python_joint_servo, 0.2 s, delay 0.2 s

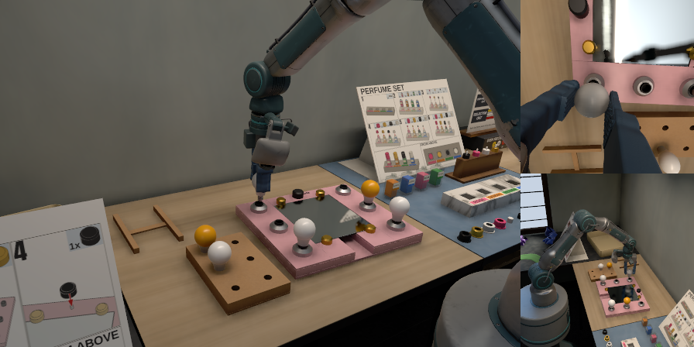R joints -18 39 91 0 49 -61, 603 184 105, 0 0 -100, -98 20 0, 41. Torso joints 114. Base. Camera -196 572 514, 83 -40 -39, -42 -91 4
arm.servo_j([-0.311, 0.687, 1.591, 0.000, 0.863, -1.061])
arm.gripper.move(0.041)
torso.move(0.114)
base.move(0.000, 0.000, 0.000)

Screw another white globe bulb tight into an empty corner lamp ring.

arm.servo_j([-0.309, 0.697, 1.578, 0.000, 0.864, -1.060])
arm.gripper.move(0.031)
